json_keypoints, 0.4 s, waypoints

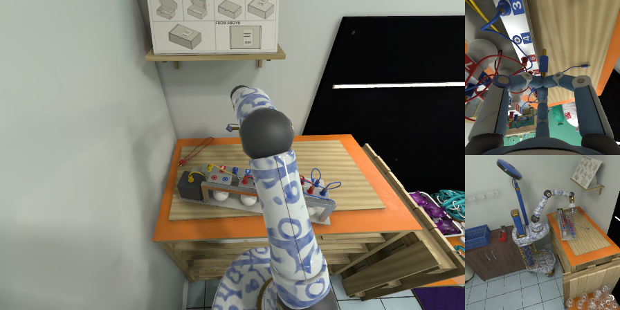R 582 17 1048, -2 -28 -96, 62 -76 21, 0, tips 0 -8 134, 6 5 135, -7 4 133. Base. Head -3 46. Camera 20 147 1597, 70 -4 -72, -5 -100 0
{"arm": {"points": [584.1, 50.4, 1163.4, 575.6, 24.3, 1046.2, 588.0, 9.1, 1050.4], "thumb": [0.0, -7.5, 133.9], "index": [6.4, 4.5, 134.6], "middle": [-7.2, 4.5, 133.4]}, "base": [0.0, 0.0, 0.000], "head": [-0.052, 0.799]}

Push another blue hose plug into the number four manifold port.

{"arm": {"points": [596.2, 102.5, 1095.2, 540.5, 60.2, 997.2, 551.6, 43.9, 1000.0], "thumb": [0.0, 0.5, 128.0], "index": [-4.8, -2.5, 125.1], "middle": [3.7, -2.5, 125.4]}, "base": [0.0, 0.1, 0.000], "head": [-0.052, 0.801]}
